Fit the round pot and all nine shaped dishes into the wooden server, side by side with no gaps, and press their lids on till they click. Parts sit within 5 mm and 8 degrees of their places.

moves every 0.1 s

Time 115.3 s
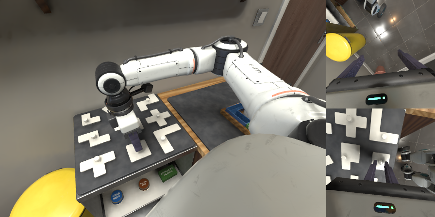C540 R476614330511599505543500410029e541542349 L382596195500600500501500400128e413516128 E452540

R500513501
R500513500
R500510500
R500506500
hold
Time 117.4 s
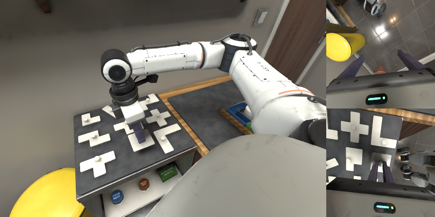C540 R481604334510599505544500410016e547539349 L382596195500600500501500400128e413516128 E452540

R539474523
R544486526
R546495528
R547499528
R547500527
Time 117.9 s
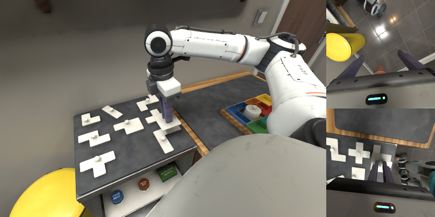C540 R505597348510599505543500410016e572540343 L382596195500600500501500400128e413516128 E452540

R548500526
R548500526
R548500526
R549500525e530507478
R549500524e526508478
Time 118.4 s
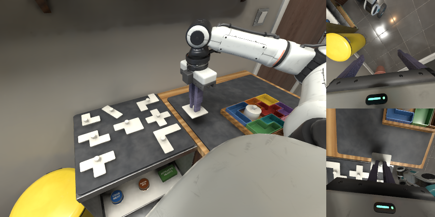C540 R532597363510599505544500410016e593543330 L382596195500600500501500400128e413516128 E452540

R549499524e522508479 Le500502500
R549499524e519506480
R549500523e516505482
R550500522e514506483
R550500521
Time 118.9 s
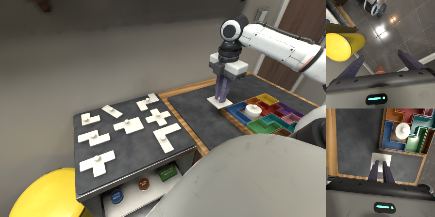C540 R562596377510599504543500410016e605547318 L382596195500600500501500400128e413516128 E452540

R550500521
R550500521
R551500520501501499500
R551499519
R551499518
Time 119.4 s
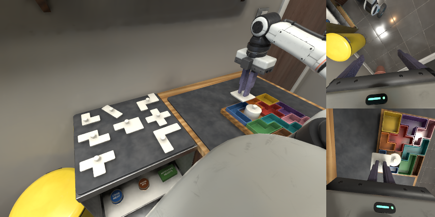C540 R588596387510599504543500410016e607546315 L382596195500600500501500400128e413516128 E452540

R551500518e498501503
R552501518
R551504517
R549510516
R545516514
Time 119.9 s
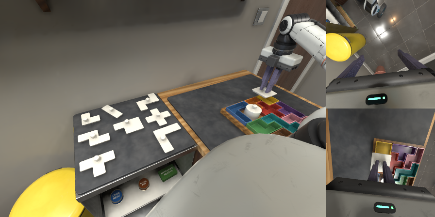C540 R619600396510599504543500410016e603545320 L382595195500600500501500400128e413516128 E452540

R530518510
R515516506
R505509503
hold
R500500501
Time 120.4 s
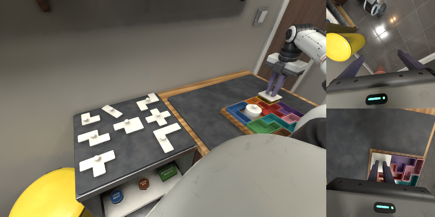C540 R626605398511599505543500410016e602545321 L382595195500600500501500400128e413516128 E452540

hold
hold
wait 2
R499500500
R498500501
hold
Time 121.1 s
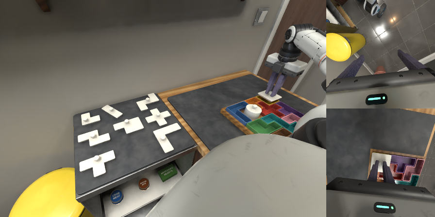C540 R625606398511599505543500410016e602545322 L382595195500600500501500400128e413516128 E452540

hold
hold
R500504500
R500508500
R500508500
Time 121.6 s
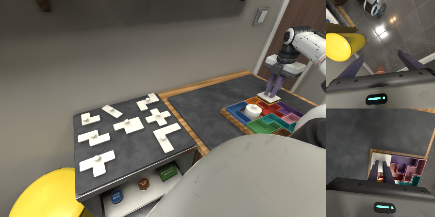C540 R625608398511599505543500410016e602545322 L382595195500600500501500400128e413516128 E452540

R500507500
R500506500
R500505500
R500503500
hold
hold
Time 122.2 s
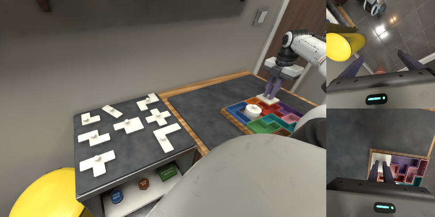C540 R625610399511599505543500410016e602545322 L382596195500600500501500400128e413516128 E452540

R500509500
R500514500
R500515500
R500513500
R500508500
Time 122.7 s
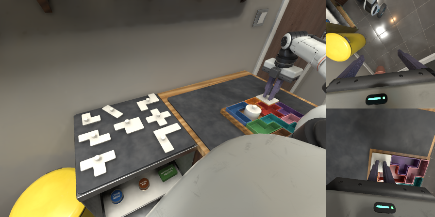C540 R626610399512599506543501410017e603545322 L382596196500600500501500400128e414516129 E452540

R500502500
R500501500
hold
hold
hold
R500501500499500500510
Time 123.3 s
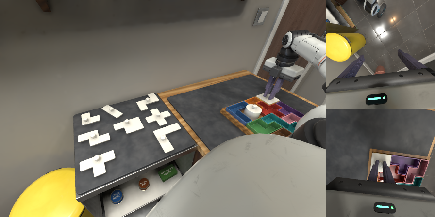C540 R625610398511599505543500410016e602545321 L382595195500600500501500400128e413516128 E452540

hold
hold
hold
hold
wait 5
R500489500500500500503
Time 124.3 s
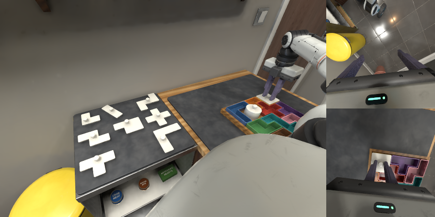C540 R625610398511599505543499410026e602545322 L382595195500600500501500400128e413516128 E452540

R495479499
R476483496500500501500
R457492492e509505488
R448497490499500501500e507506490
R446499490499500502500
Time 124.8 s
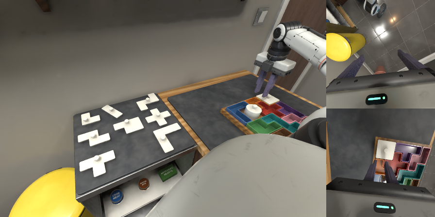C540 R609604395510599505543500410029e605546318 L382595195500600500501500400128e413516128 E452540

R446500490
R446501489499500502500
R446501490498500502500
R446501490498500503500
R446501490
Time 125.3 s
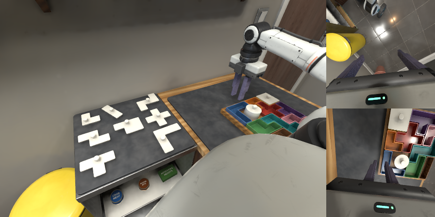C540 R580604390508600503543500410029e604546319 L382596195500600500501500400128e413516128 E452540

R446500490499500502500
R446500490
R447500490499500502500
R447500490
R447500491499499502500
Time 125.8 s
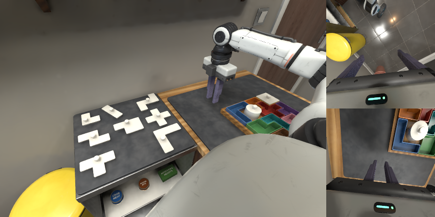C540 R550604384506600503543500410029e596544327 L382596195500600500501500400128e413516128 E452540

R446500491499499502500
R447500490499500502500
R447500490499500502500
R447500491499500502500
R447501491e469493518 Le500501500
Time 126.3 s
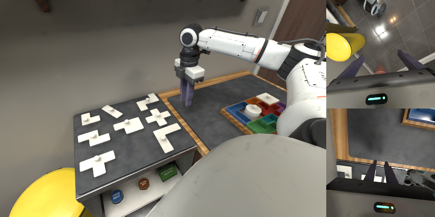C540 R520604379503600501543499410029e582542339 L382596195500600500501500400128e413516128 E452540

R447504490500500502500e467492516
R449508491500500502500
R454513491499500502500
R468516495
R483515497
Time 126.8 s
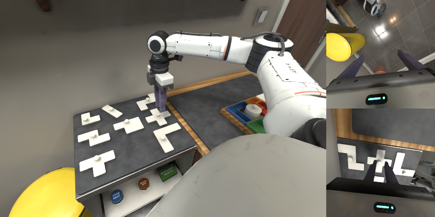C540 R495609374501600500543499410029e564540346 L382595195500600500501500400128e413516128 E452540

R494509499
hold
R500500500
hold
R500501500
R500505500
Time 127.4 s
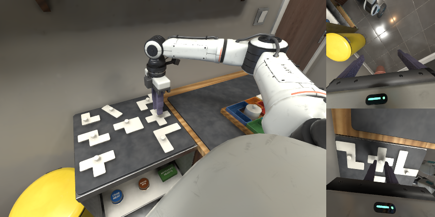C540 R493611374500600500543500410029e563541346 L382595195500600500501500400128e413516128 E452540

R500510500500499500500
R500514500
R500516500
R500513500
R500507500
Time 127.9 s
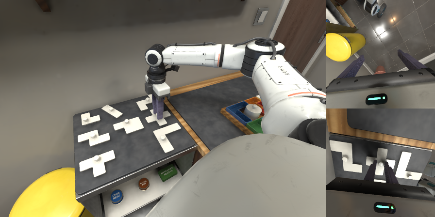C540 R493618374500600500544500410029e562543346 L382595195500600500501500400128e413516128 E452540

hold
hold
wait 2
R500500500500500500471
hold
hold
